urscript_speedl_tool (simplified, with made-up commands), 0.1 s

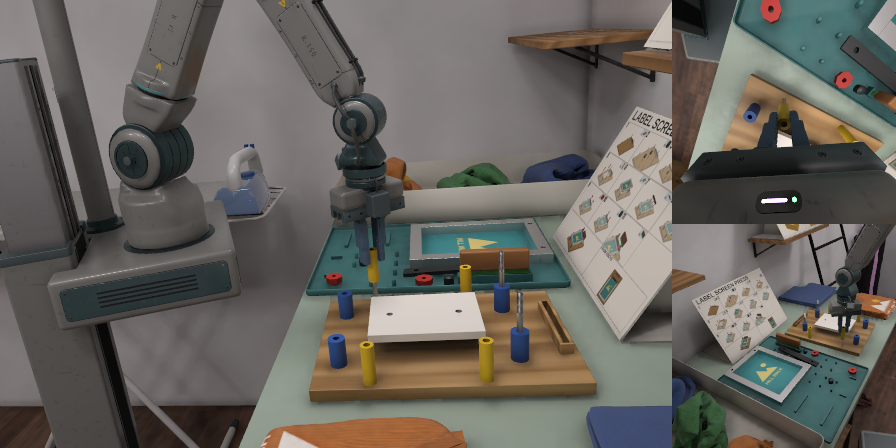R 24 349 869, 0 100 0, 89 0 45, 16. Base. Camera 1256, -3 32 95, 99 10 0

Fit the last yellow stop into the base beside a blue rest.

speedl(in_tool([0.005, -0.002, 0.108, 0.00, 0.00, 0.00]), a=5)
rq_move(254)
set_base([0.000, 0.000, 0.00])
